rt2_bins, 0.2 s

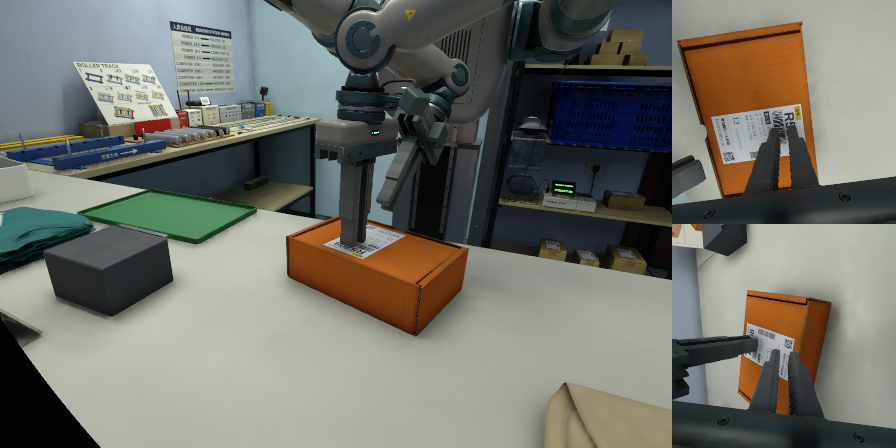R 496 13 113, 66 -18 -73, -71 19 -68, 12. L 610 -5 90, 3 -1 -100, 96 -27 3, 12. Base. Camera 1093 171 311, -86 -36 -37, -40 92 2

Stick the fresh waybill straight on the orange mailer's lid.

0 116 94 142 134 153 128 231 116 131 121 128 128 128 231 128 128 128
